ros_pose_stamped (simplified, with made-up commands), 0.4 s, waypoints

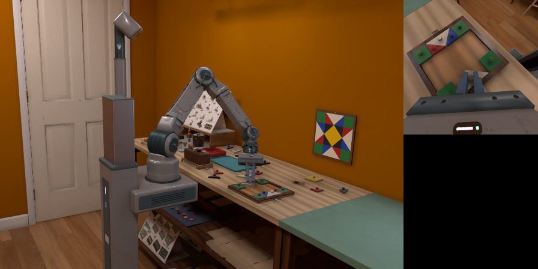R 408 -196 36, -32 -47 -82, -83 56 0, 12. Base. Camera -696 -1499 604, 53 82 -21, 85 -53 2
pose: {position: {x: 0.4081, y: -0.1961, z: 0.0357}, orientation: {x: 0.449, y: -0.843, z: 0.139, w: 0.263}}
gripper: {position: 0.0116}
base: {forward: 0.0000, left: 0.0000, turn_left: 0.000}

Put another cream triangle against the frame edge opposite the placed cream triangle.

pose: {position: {x: 0.4081, y: -0.1960, z: 0.0354}, orientation: {x: 0.451, y: -0.842, z: 0.139, w: 0.263}}
gripper: {position: 0.0266}
base: {forward: 0.0002, left: 0.0000, turn_left: 0.000}
